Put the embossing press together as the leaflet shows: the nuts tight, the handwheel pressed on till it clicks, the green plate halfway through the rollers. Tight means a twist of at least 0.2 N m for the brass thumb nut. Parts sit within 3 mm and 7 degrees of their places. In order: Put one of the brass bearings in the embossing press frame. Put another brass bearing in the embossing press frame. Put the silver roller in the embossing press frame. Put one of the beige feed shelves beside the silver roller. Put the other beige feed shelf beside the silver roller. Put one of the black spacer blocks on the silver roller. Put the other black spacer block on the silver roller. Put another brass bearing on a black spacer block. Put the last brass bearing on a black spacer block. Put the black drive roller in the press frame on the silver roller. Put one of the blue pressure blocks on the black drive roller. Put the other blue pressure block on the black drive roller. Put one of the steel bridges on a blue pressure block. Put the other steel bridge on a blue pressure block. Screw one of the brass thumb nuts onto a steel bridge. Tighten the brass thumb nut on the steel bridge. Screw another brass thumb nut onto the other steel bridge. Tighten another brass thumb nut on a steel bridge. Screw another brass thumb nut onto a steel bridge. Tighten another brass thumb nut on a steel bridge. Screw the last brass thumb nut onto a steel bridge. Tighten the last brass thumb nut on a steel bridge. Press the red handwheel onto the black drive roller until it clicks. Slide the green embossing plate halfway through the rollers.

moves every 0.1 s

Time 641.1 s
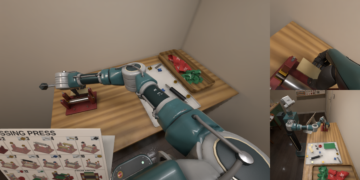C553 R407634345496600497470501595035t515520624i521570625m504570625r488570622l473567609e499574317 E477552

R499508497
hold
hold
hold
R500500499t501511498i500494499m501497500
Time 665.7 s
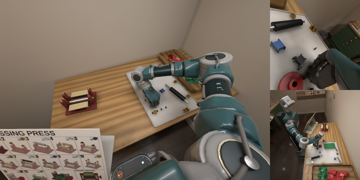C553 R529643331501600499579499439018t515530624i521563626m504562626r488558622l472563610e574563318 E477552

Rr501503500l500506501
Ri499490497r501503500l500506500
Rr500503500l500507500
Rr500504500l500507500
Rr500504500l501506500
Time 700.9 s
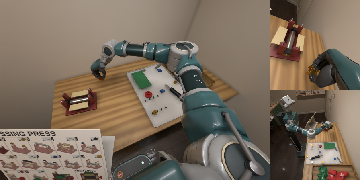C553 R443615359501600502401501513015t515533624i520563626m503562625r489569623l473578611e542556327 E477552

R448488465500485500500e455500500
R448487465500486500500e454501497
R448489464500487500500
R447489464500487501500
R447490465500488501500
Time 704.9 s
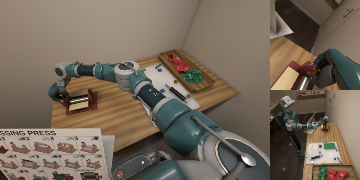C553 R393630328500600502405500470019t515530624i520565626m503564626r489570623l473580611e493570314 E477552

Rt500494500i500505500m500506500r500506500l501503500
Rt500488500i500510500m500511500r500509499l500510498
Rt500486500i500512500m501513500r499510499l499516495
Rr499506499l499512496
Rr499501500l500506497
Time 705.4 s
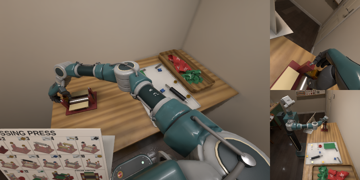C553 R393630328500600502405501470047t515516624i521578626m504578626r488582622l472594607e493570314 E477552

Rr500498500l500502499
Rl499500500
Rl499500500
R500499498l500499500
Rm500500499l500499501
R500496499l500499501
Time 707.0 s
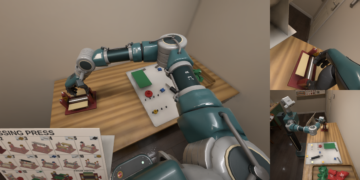C553 R430612325500600502400500494050t515515624i520579626m504580625r488580622l473582610e535551328 E477552

R564507495500514499500e563494495
R565509495499515499500e563500490
R565507496499515500500e565501484
R565507495499516499500e565504479
R565507495500516499500e563507473
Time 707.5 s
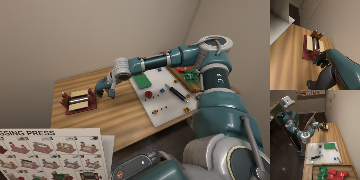C553 R464616323500600501402500521050t515515624i521579626m504580625r488580622l473582609e569551321 E477552

R564506496500516499500e563505467
R565507496500516499500e560507460
R565507495499516499500e558508453
R565507495499516499500e557506445
R565507496500516499500
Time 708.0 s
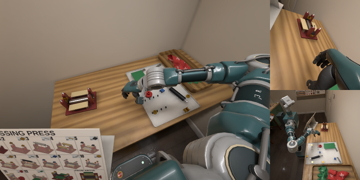C553 R498620320500600501413500549050t515515624i521579626m504580625r488580622l473582609e599555299 E477552

R564507496500516499500
R564507496500516499500
R565507496500515499500e532504422
R565506496500515500500e524504420
R564506495499514500500
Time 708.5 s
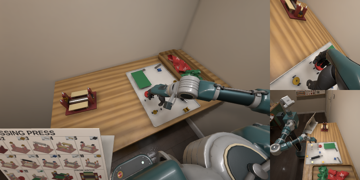C553 R532623319500600501429500571050t515515624i521579626m504580625r488580622l473582609e618557261 E477552

R565506495499514499500
R565507496500513499500e502492436
R565507497500512500500
R564507497500511500500e495490453
R560508497500510499500e494493464
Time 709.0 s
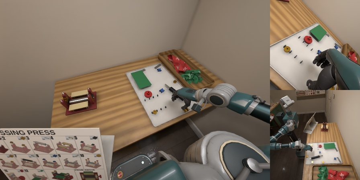C553 R566627316500600500447500585050t515515624i520579626m504580625r488580622l473582609e619553229 E477552

R548512498500508499500e496496477
R535515498500506500500e497500489
R518511499
R505505500
hold
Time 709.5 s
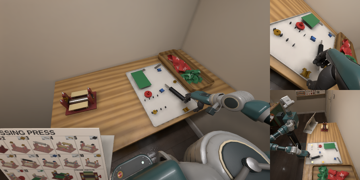C553 R582632315500600500455500589050t515515624i520579626m504580625r488580622l473582609e617552222 E477552

hold
hold
hold
R497500500
R496500501
hold
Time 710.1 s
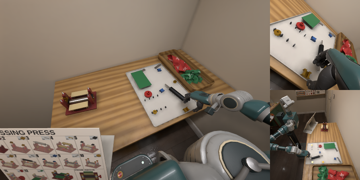C553 R581632315500600500455500589050t515515624i520579626m504580625r488580622l473582609e617552223 E477552

hold
hold
R499509500499501500500t500505500i501495500m500496500r500495500l500496500
R498519501499502500500
R498523501t500505500i500494500m500496500r500495500l500496500
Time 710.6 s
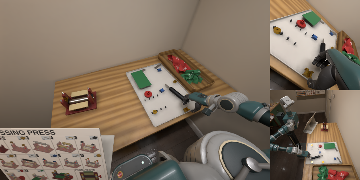C553 R581637316500600499456501590042t515519624i521575626m504576625r488576622l473579609e618552225 E477552

R499521500500501499500t500504500i500494500m500496501r500495500l500496500
R499516500t500504500i500494500m500496501r500495500l500496500e502507506
R498510500t500504500i500494500m500495500r500495500l500496500
R499505500t500504500i500493500m500494500r500495500l500496500
Rt500504500i500493500m500494500r500495500l500496500
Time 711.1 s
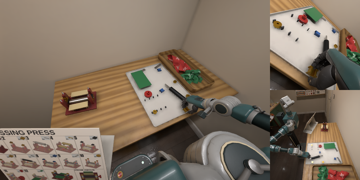C553 R581643315501600499457502590028t515524624i521565626m504569626r488568622l473573609e618555228 E477552

Rt500504500i500493500m500495500r500495500l500496500
Rt500505500i500493500m500494500r500495500l500495500
Rt500499500i500498500m500494500r500495500l500495500
Rt500499500i500499499m500494500r500495500l500495500
Rm500494500r500495500l500495500
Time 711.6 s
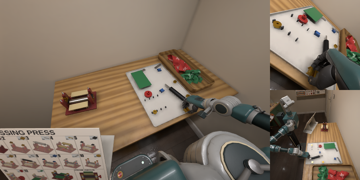C553 R581643316501600499457502590021t515525625i521562626m504561626r488560622l473565609e618555228 E477552

Rt500504499i500495498m500499499r500493500l500493500
Rt501509498i499492498m500499498r500494500l500491500
Rt501510498m500499498r501503500l500506501
Rt500507499m500498499r501503500l499506501
Rt500505499i500493498r501503500
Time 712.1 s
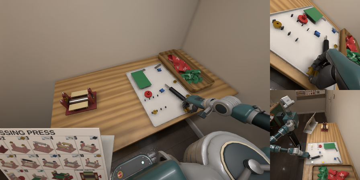C553 R581643316501600499457502590017t515528624i521560626m504561625r489558622l472565610e618555228 E477552

Rr501503500l500506500
Rl500506500
Rt500504499r500503500l500507500
Rr500504500l500507500
Rl501506500
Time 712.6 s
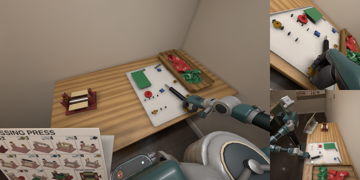C553 R581643316501600499457502590017t515528624i521560626m504560625r489563622l472575611e618555228 E477552

Rr500504500l501505500
Rt500503500r499505500l502504500
Ri499492498r499505500l502504499
Rr499505500l501504499
Rt499503499r500505501
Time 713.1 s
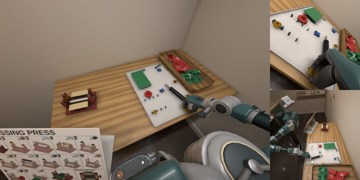C553 R581643316501600499457502590017t515528625i521560626m504560625r488570622l474581610e618555228 E477552

R498494499i500493498r500506501l500501500
R495478499500499500500r500505500
R484467501500496500500i500493498r500505500
R461471504500492500500t500505499r500505500e502500511
R442481507500488500500r500505500l500501500e505509528
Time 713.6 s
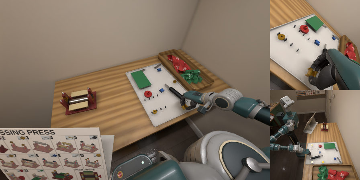C553 R571632317501600499450502587017t514526624i521558626m504559625r488578623l474582610e618553229 E477552

R434487509500486500500t502506499r500505500e505509542
R433489509500485500500r499504499e503506551
R433490509500483500500r499504499l500501500e499506560
R433489508500482500500e494504565
R433490508500481500500
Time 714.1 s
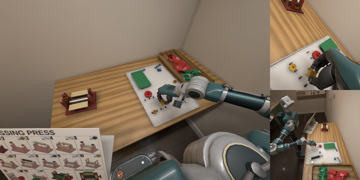C553 R537626322502600499427502568017t514526624i521558626m504559625r487584622l474584610e619556256 E477552

R433490507500481500500
R433490507500481501500
R434489507500480501500
R434489507500480500500
R434489506500480500500
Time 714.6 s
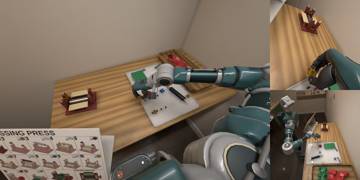C553 R503622326502600499408503539017t514526624i521558626m504559625r487585622l474584610e604556293 E477552

R434489506501480501500
R434489506501480501500
R434489506500480500500
R434489507500481500500
R435489507500482500500
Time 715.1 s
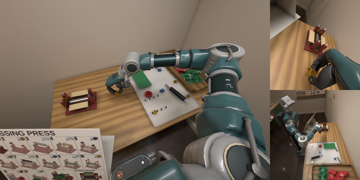C553 R469617331503600499400503504017t514526624i521558626m504559625r487585622l474584610e575554318 E477552

R435489506501482501500
R435489506501483501500
R435491506500485500500
R436495507500486500500e431494509
R443502506500488501500e436498503
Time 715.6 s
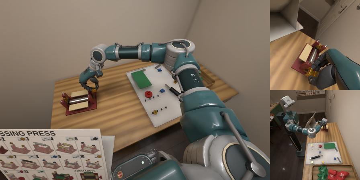C553 R436613335503600500403503476017t514526624i521558626m504559625r487585622l474584610e540556327 E477552

R459514505501492501500e454507499
R478522501501496500500e473517498
R493514501e489511499
hold
R500499499
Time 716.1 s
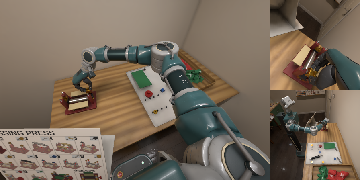C553 R428618337503600501405503470017t514526624i521558626m504559625r487585622l474584610e527557327 E477552

hold
hold
hold
R501500498
hold
hold
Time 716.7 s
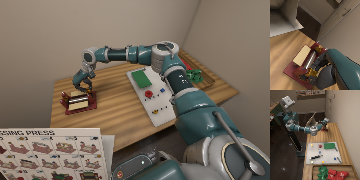C553 R428618337503600501405503470017t514526624i521558626m504559625r487585622l474584610e528558327 E477552

R499499498
hold
hold
R499500498499501501500
R499501497499502501500
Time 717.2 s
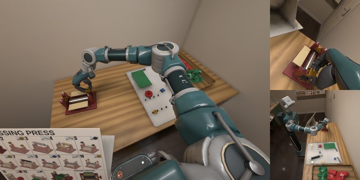C553 R428618336502600500404502471017t514526624i521558626m504559625r487585622l474584610e528558327 E477552

R499503497
R499504498500501500500
R499506499
R500508499
R500515499
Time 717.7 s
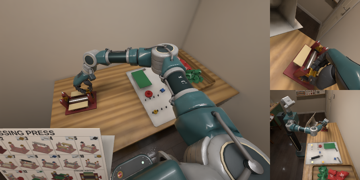C553 R428621336502600500404501472017t514526624i521558626m504559625r487585622l474584610e528559327 E477552

R499522499
R499520498
R500512498
R500504498
hold
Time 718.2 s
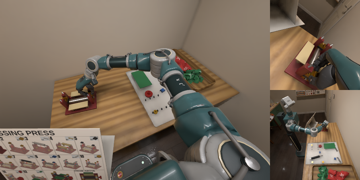C553 R428628336502600500404501472017t514526624i521558626m504559625r487585622l474584610e527564327 E477552

hold
Rt501503499i500497499r500502500l500501500
Rt500501500i500499500r500501500l500501500
Rt500499500i500501500m500501500
Rt500498500i500502500m500502500r500501500l500501500
Rt500498500i500502500m500503500r500502500l500502500
Rt500498500i500503500m500503500r500503500l501501500
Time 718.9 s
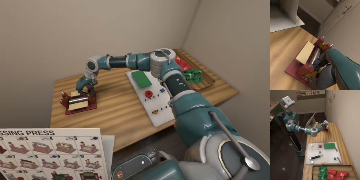C553 R428628336502600500404501472021t514524624i521560626m504561625r487587622l473586610e527564327 E477552

Rt501493500i500510500m500510501r500507500l500505498
Rt501488500i500517500m500515501r500512500l499512496
Rt501484500i500520499m500518500r500514500l499513495
Rt500490500m500513500r500509500
Rt500496500r500503500l499504498
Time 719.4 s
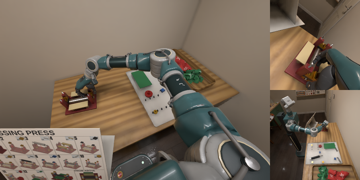C553 R428628336502600500404501472057t515509625i521581625m504581625r487602622l473599605e527564327 E477552

Rt500502500r500498500l499501500
Rr500496500l499499501
Rr500496500l500497501
R500493499r500496500l500497502
R500477499r500496500l500497501e502487501
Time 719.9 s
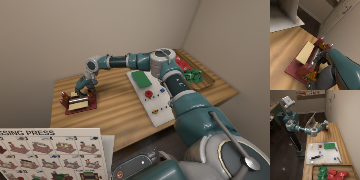C553 R428628336502600500404502472057t515511625i521583625m504583625r487598622l472596606e527564327 E477552

R508465499r500495500l500498501e511480502
R527466500500499500500r500495500l500497501e528480503
R547477502500497500500r500495500l500497502
R559491504500496500500r500496500l500496501
R564499504500496500500r500496500l500496501
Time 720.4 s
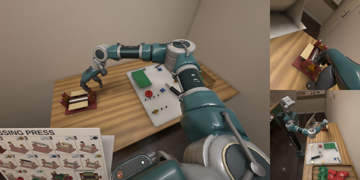C553 R444614337501600500405501469057t515511625i521583625m504583625r487590622l472592608e544556327 E477552

R565505504500496499500r500496500l500497501e556504490
R564505504500496499500r500495500e555502486
R564505504499495499500r500495500l500497500e552502483
R565505503499495499500l499500499e550503480
R565504504500495500500e548503477
